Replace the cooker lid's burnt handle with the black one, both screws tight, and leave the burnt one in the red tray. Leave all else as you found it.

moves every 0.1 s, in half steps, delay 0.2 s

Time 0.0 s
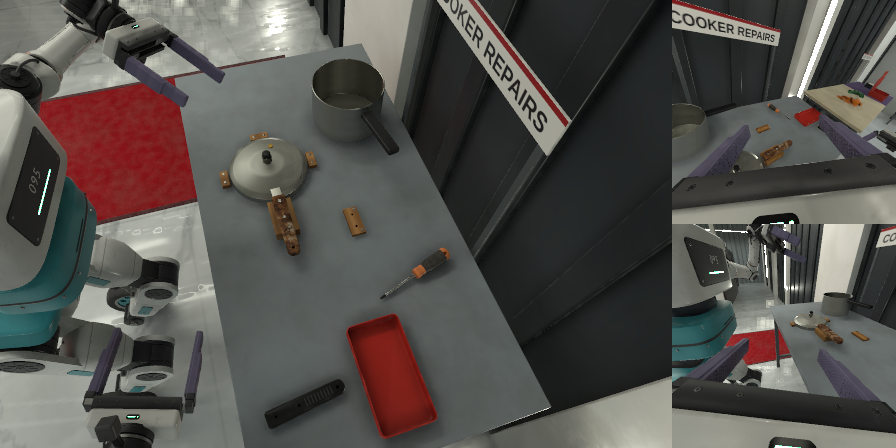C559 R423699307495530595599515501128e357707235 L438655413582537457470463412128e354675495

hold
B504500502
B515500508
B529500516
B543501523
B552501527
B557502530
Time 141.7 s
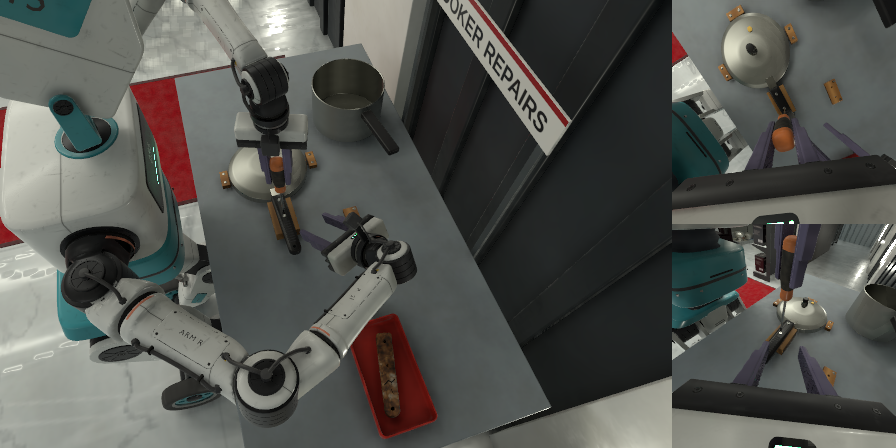C559 R491713372445557561574500568054e478663276 L472694388500600500600500507029e426610445

L500500500
hold
L500498500500500500500
L500500500
L500508500
L500516500501508499500
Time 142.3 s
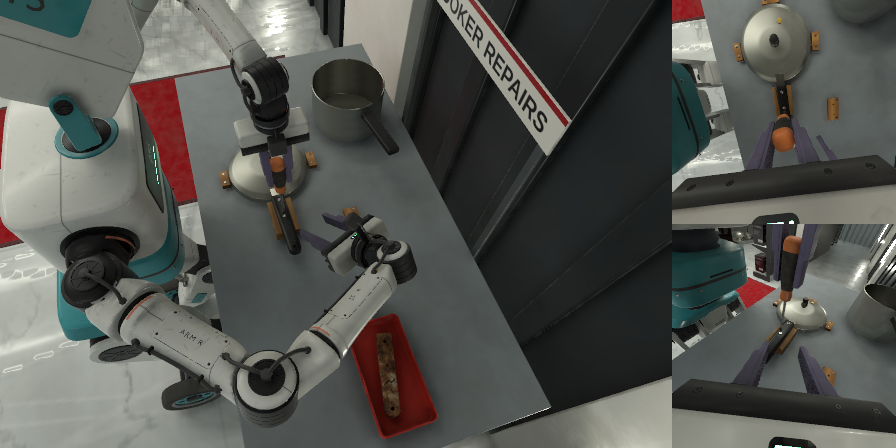C559 R491713372445557561574500568054e477663276 L472694388500600500595500532029e424608443

L499512501500546500500
L499506501500590500500
L500504500501610501500
L500504500501614501500
L500504503499614501500e521532524
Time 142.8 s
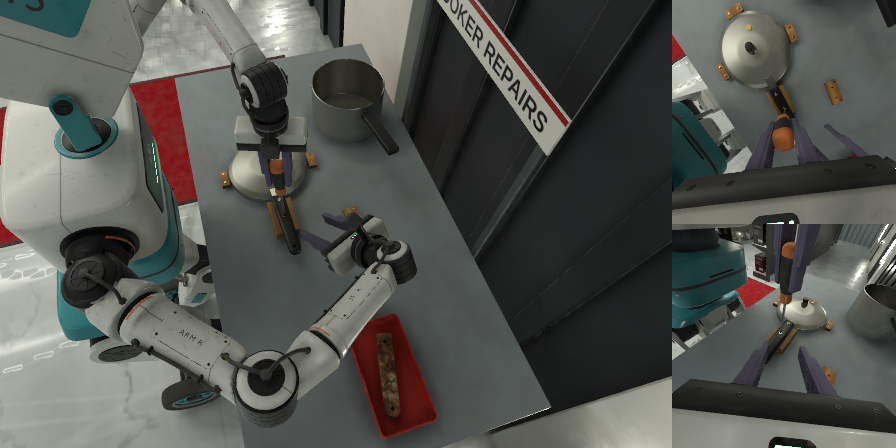C559 R491713372445558561574500567054e477663276 L472696388500600500599500487029e427611446

L500504503499616501500
L501504501500616500500
L501504501500614500500
L501504501500614500500
L501504501500614500500
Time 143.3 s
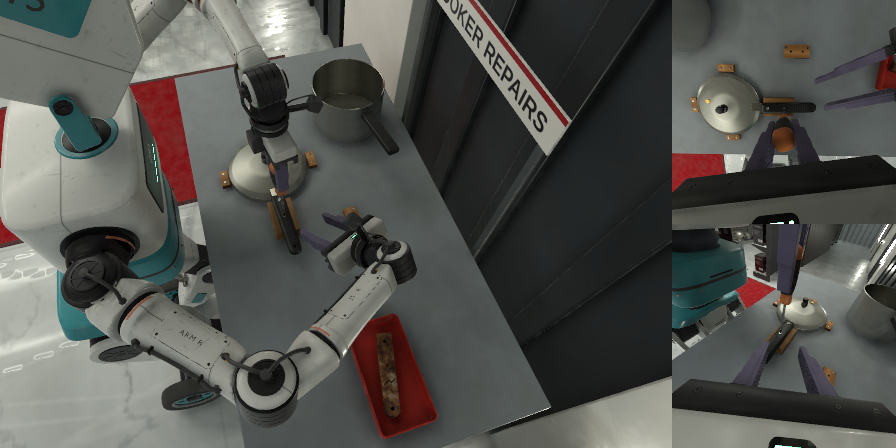C559 R491713372445558561574500567054e477663276 L472696388500600500535500406029e433619451

L503504500500614500500
L503504500500614500500e514528509
L500504500500616500500
L500504500500616500500
L501504499499614501500
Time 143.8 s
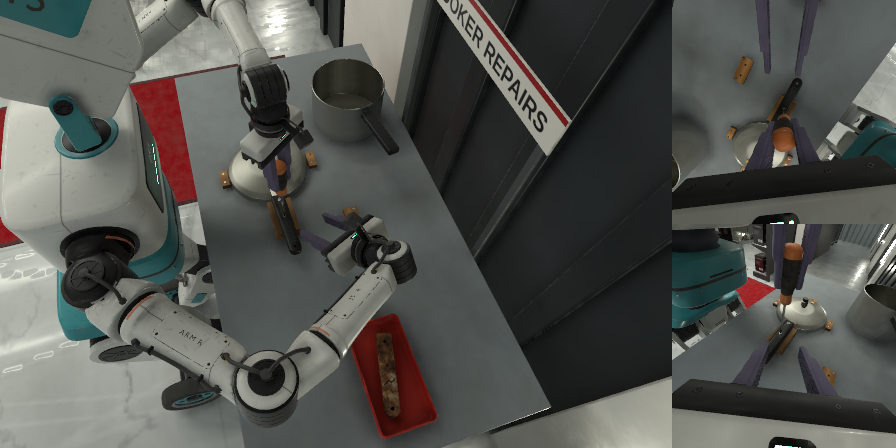C559 R491713372445558561574500567054e477663276 L472696388500600501435500424029e437628454

L501504499499614501500
L500504500499616501500e510524504
L500504500499616501500
L499506499499614501500
L499506499499614501500
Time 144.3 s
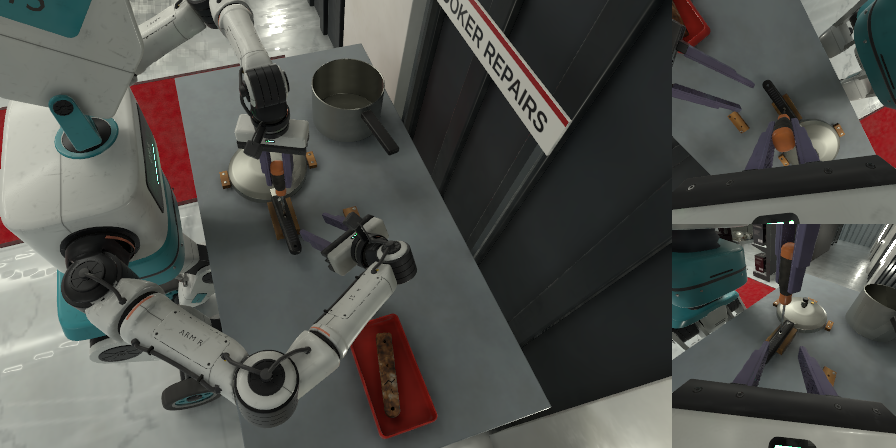C559 R491713372445558561574500567054e477663276 L472696388500600501403500523029e441635455

L499504499499614501500
L499502499499608501500
L499492499499568501500
L499482499499516501500
L500484500500454500500e493478499
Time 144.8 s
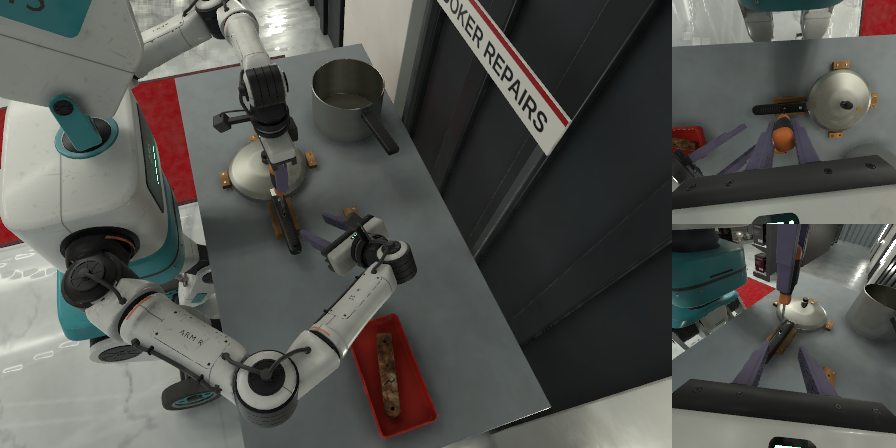C559 R491714372445557561574500567054e477663276 L472696388500600501467499594029e443642456

L500494500500406500500e490472499
L501498501500386500500
L501498501500382500500
L501500499500382500500
L500500500500384500500
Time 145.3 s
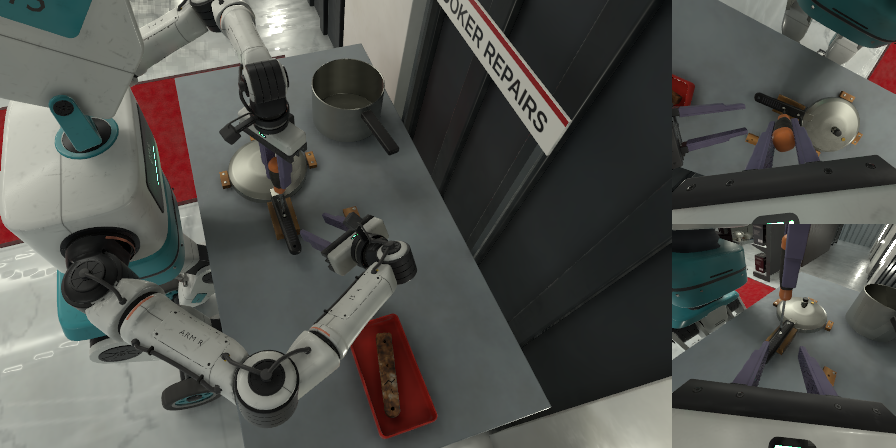C559 R491713372445557561574500567054e477663276 L472693388500600500416500554029e442637455

L500500500500384497500e486468497
L500500500501382499500
L499498501500382500500
L500498500499382499500
L500500500499382499500e482466493
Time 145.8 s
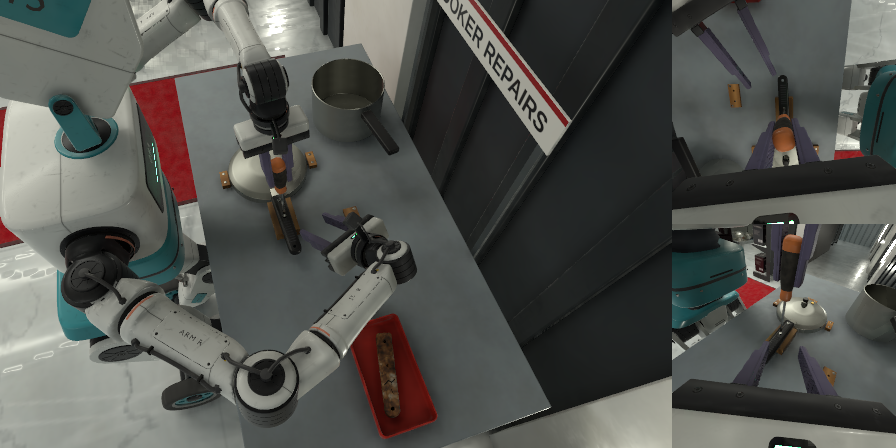C559 R491713372445557561574500568054e477663276 L472693388500600501414500448029e439630455

L499500501500382500500
L500498500500382500500
L500500500500382500500
L500500500500382500500
L499500501500382500500
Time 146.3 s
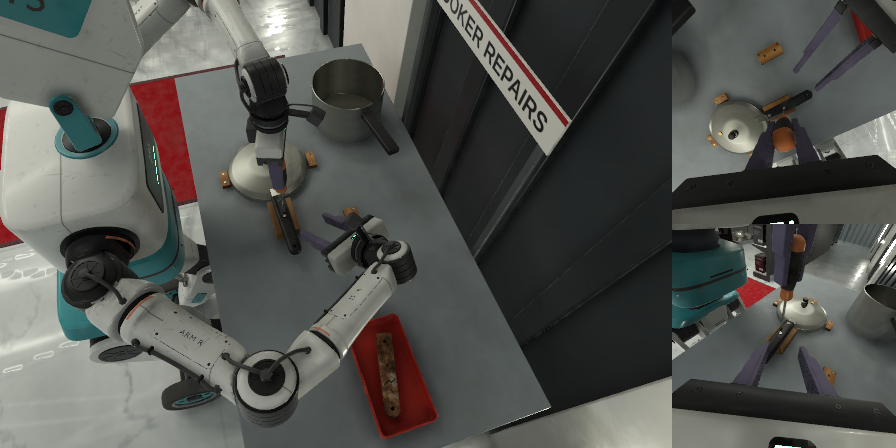C559 R491713372445557561574500568054e477663276 L472693388500600500510500400029e434622453

L499502501500382500500e476462476
L500506500500384500500
L499504499500384500500
L499502499500386500500
L500508500501402501500
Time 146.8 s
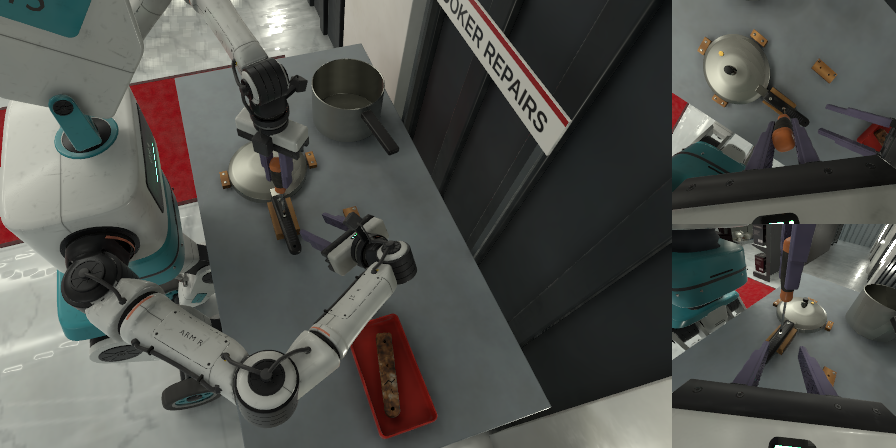C559 R491713372445557561574500568054e478663276 L472694388500600500594500465029e428613448

L500514500501426501500
L500510500500460500500
L499506501500488500500
L499504501500498500500
hold
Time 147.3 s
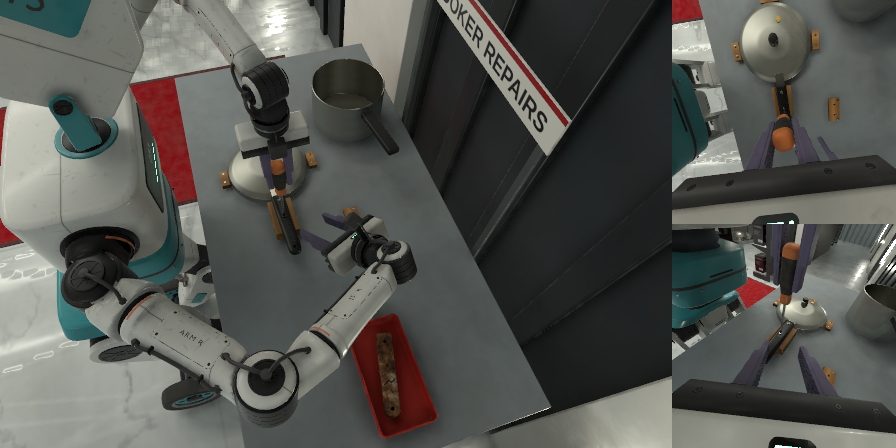C559 R491713372445557561574500568054e478663276 L472696388500600500595500532029e424607441

hold
L500506500500550500500
L500506500500598500500
L500506500500614500500
L501506501499616501500
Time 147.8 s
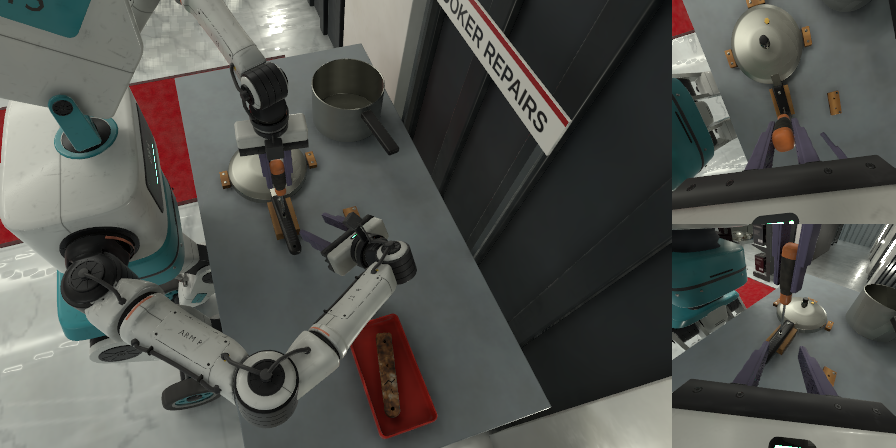C559 R491713372445558561574500567054e477663276 L472696388500600500600500509029e425608443

L501506501499618501500
L501506501499616501500
L501506501500616500500e520532520
L501506501500616500500
L501506501500616500500
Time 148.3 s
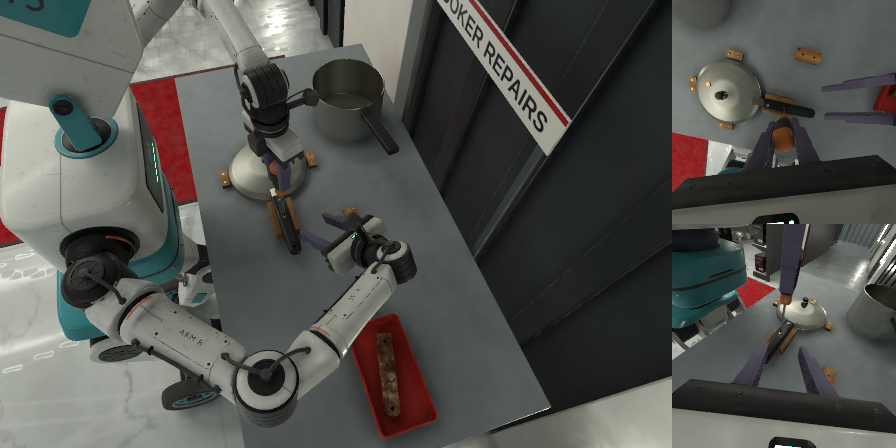C559 R491713372445558561574500567054e477663276 L472696388500600500555500417029e431617450

L501506501499618501500
L501506501499618501500
L501506499499616501500
L501506499500616500500e514528509
L501506499499616501500
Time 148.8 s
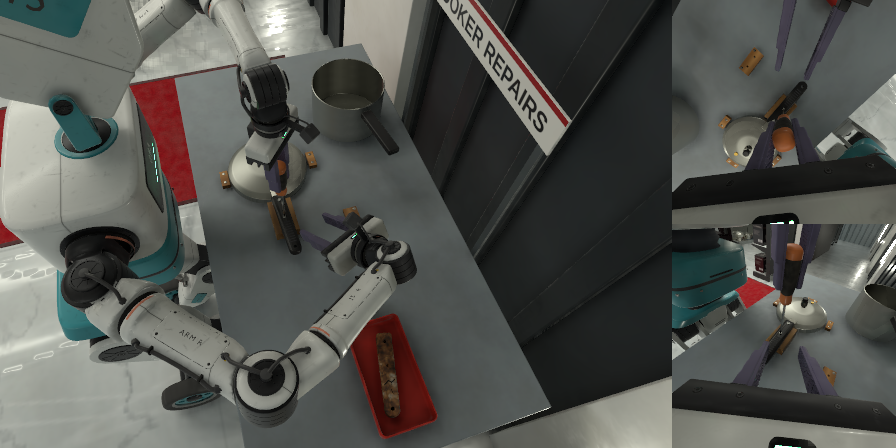C559 R491713372445558561574500567054e477663276 L472696388500600501452500412029e436626454

L500506500499616501500
L500506500499616501500
L500506500499616501500
L500506500499616501500
L500506500499616501500e508526506
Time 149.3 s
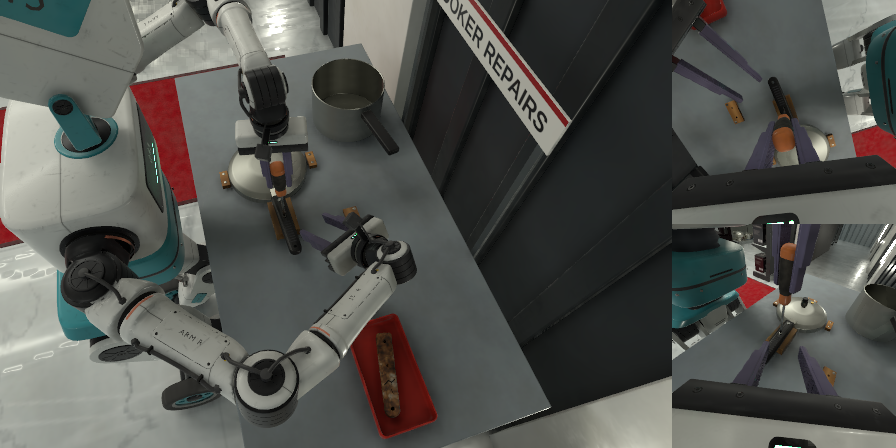C559 R491713372445558561574500567054e477663276 L472696388500600501400500500029e440633455

L500506500497616503500
L500506500499616501500
L500504500499608501500
L500494500499570501500
L501484499499518501500
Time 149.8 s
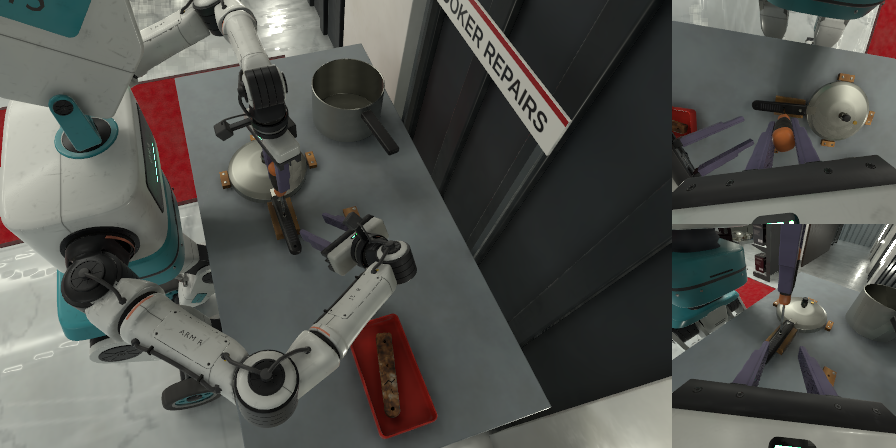C559 R491713372445558561574500567054e477663276 L472696388501600501452499588029e443640456

L501484499499456501500
L500492500500406500500e490474499
L501498501500386500500e487470501
L501498501500382500500
L501500501500382500500
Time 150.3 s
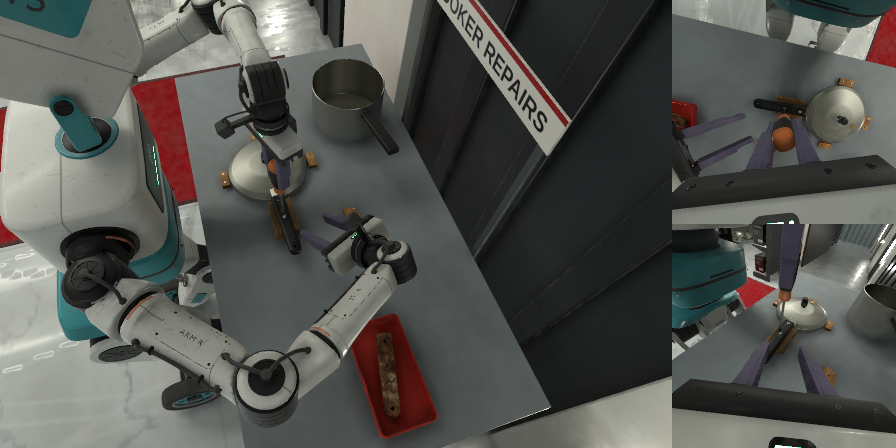C559 R491713372445557561574500568054e477663276 L472694388500600501430499572029e442639455

L500500500500382497500
L500498500500382497500
L500498500500384500500e484468496
L500500500499384501500
L500500500500382500500
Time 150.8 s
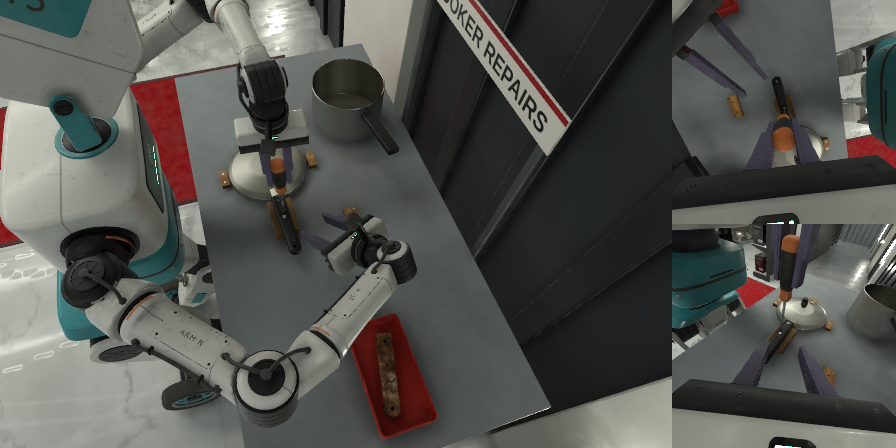C559 R491713372445557561574500567054e477663276 L472694388500600500405500468029e439632455

L499500501501382499500
L500498500501382499500
L500500500500382500500e480464489
L500500500500382500500
L499498501500382500500
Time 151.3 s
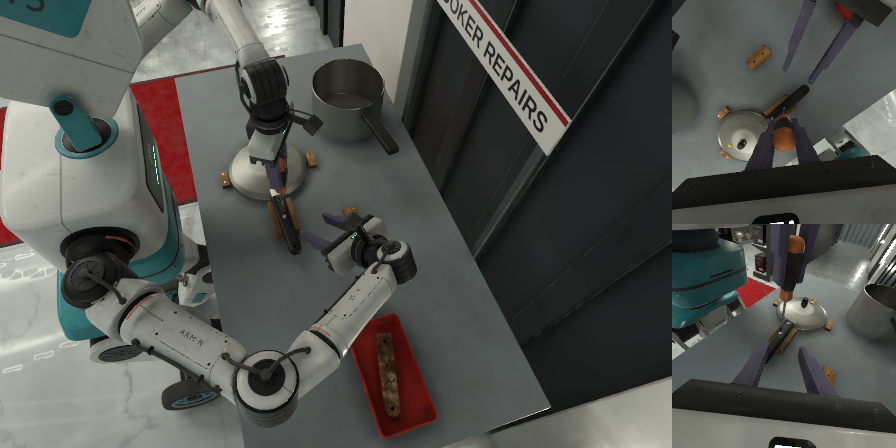C559 R491713372445557561574500567054e477663276 L472694388500600500487500401029e435623453

L499498501501382499500
L500500500501382499500
L500500500500384500500
L500502500500384500500e472466472
L500504500500386500500
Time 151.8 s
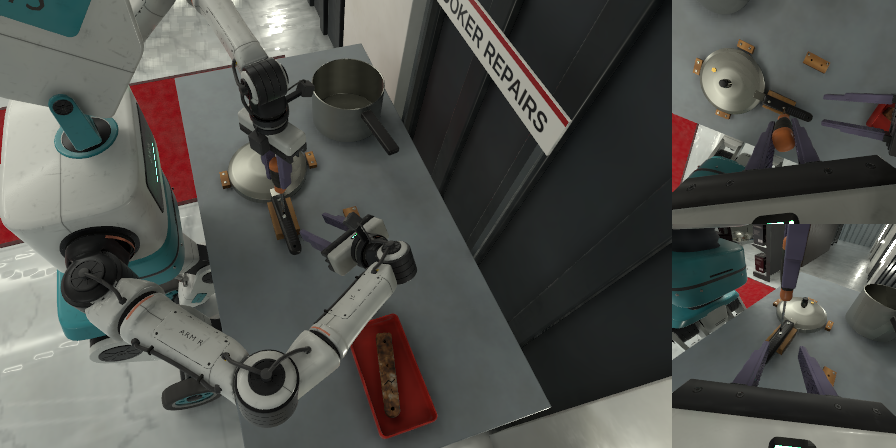C559 R491713372445557561574500567054e478663276 L472694388500600501584500445029e429614448

L500502500501402499500
L500502500500426500500
L500500500500460500500
L500500500500486500500
hold
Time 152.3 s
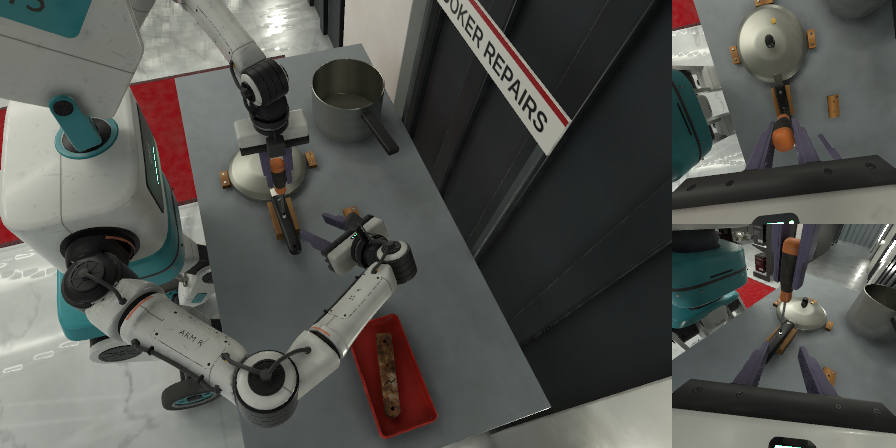C559 R491713372445557561574500568054e477663276 L472695388500600500596500530029e423607441

hold
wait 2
L500508500
L499514501500508500500
L499512501500548500500
L499504501500592500500
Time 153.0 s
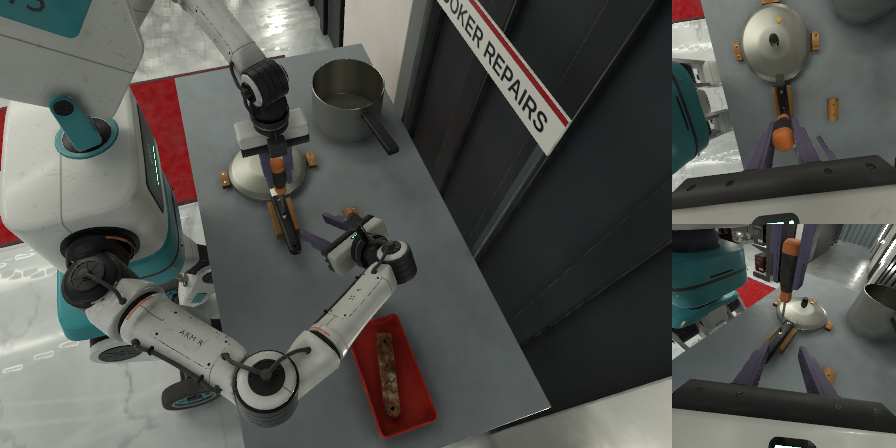C559 R491713372445557561574500567054e477663276 L472695388500600500595500532029e423606441

L500504500500610500500
L501504501499614501500
L501504501499614501500
L501504501500614500500
L501504501500616500500
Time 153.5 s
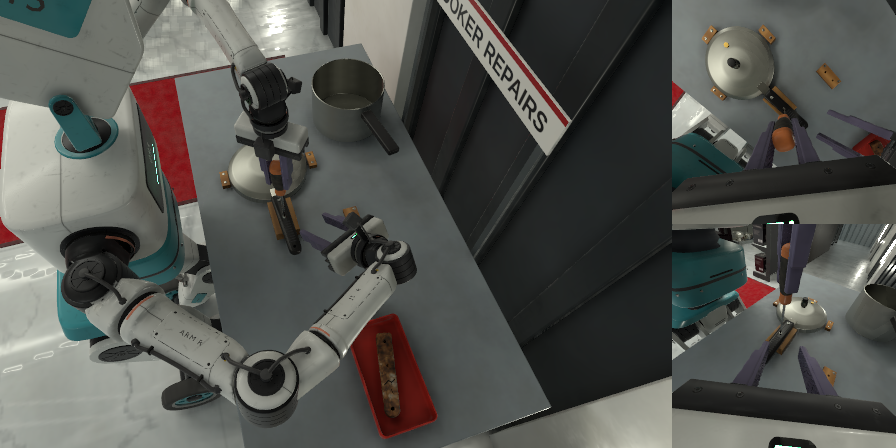C559 R491713372445558561574500567054e477663276 L472696388500600500590500456029e428613447

L501504501500616500500e521532518
L501504501499614501500
L501506501500614500500
L500504500500614500500
L503504500500614500500e516530510
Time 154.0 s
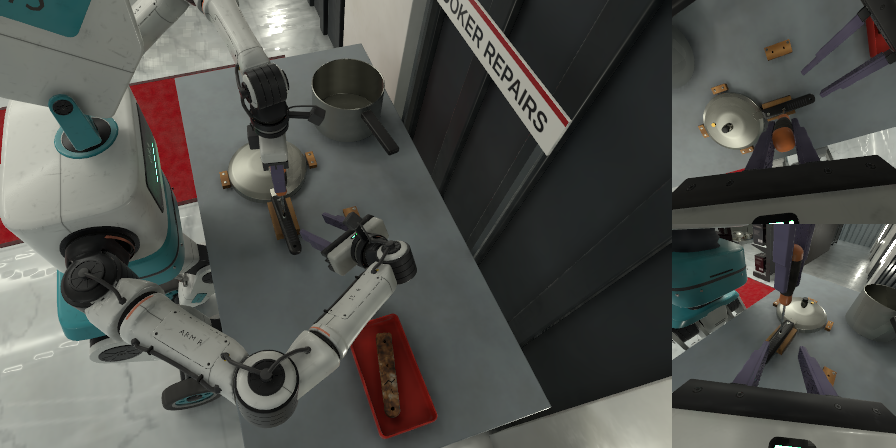C559 R491713372445558561574499567054e477663276 L472696388500600500504500400029e434622452

L503506500499616501500
L501506499499616501500
L500506500499614501500
L500506500497614500500e510526507
L500506500497614500500
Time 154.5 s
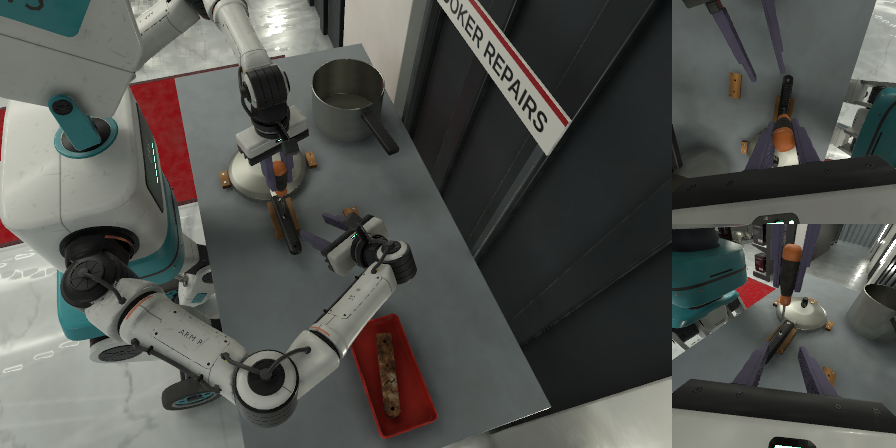C559 R491713372445558561574500567054e477663276 L472696388500600501413500450029e439630455

L500506497499616501500
L500506497499616501500
L499506499499614501500
L499506499499614501500
L499504499499608501500
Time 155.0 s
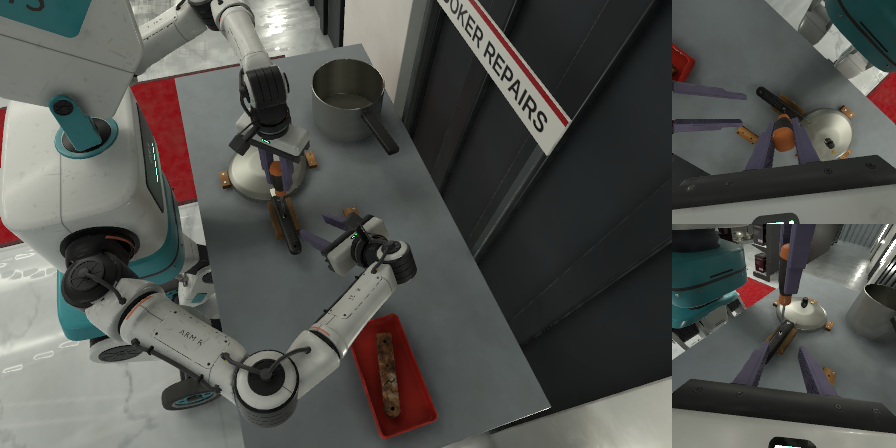C559 R491713372445557561574500568054e477663276 L472696388500600501415499553029e442637455

L500492500499568501500
L500482500499516501500e496490501
L500484500499454501500e492478500
L500494500500406500500
L500498500500386500500
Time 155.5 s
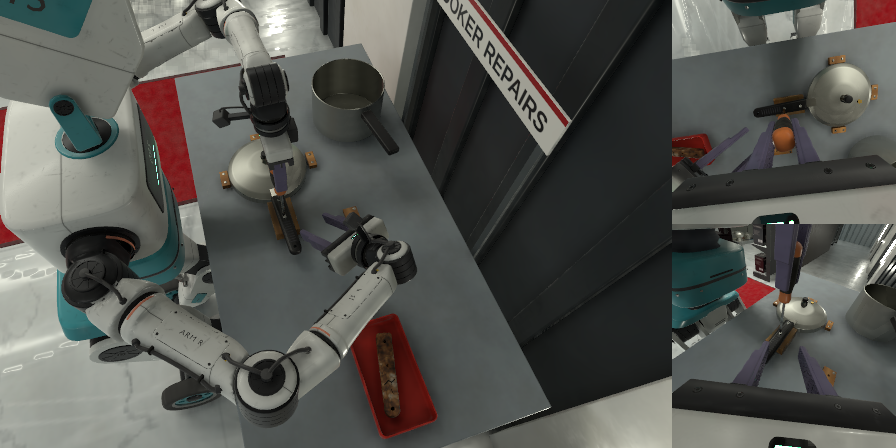C559 R491713372445557561574500567054e477663276 L472694388500600500469500595029e443640456

L500498500499384499500
L500500500500382500500
L500500500500382500500e487470496
L500500500500382500500
L501500501501382499500
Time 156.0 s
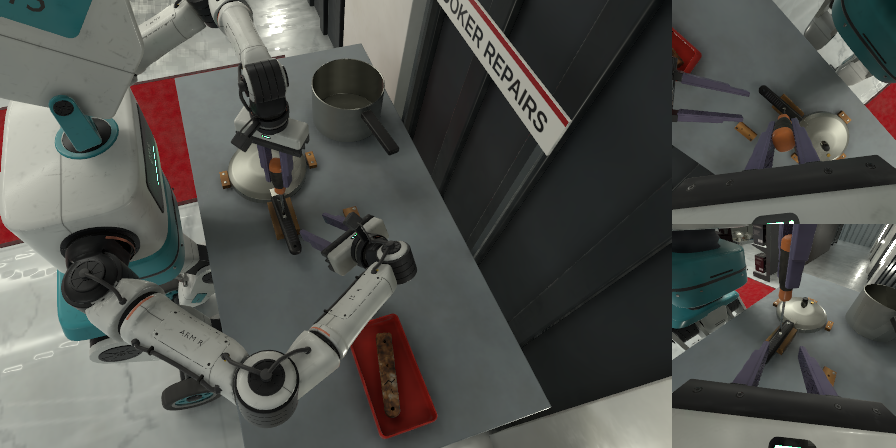C559 R491713372445557561574500567054e477663276 L472694388500600500403500524029e440634456

L501500501500382500500
L500498500500382500500e484468493
L499498501500382500500
L500500500501384499500
L500500500501384499500e480466486
